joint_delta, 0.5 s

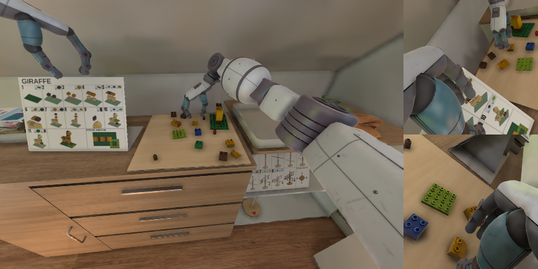R joints 123 0 -74 42 111 -86 -70, 872 176 916, 0 0 -100, -36 93 0, 45, tips 21 25 154, 30 90 155, 5 91 154. L joints 111 79 -33 103 98 -95 1, 618 500 1165, -2 0 -100, -91 42 1, 46, tips 22 -25 153, 29 -91 154, 5 -91 154. Torso joints 285. Base. Camera 262 18 1250, 79 16 -59, 20 -98 0

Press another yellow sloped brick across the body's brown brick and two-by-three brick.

R480514480539503529506500t500500500i500500500 L502499501500500498501500t500500500i500500500m500500500 T499 B500500500
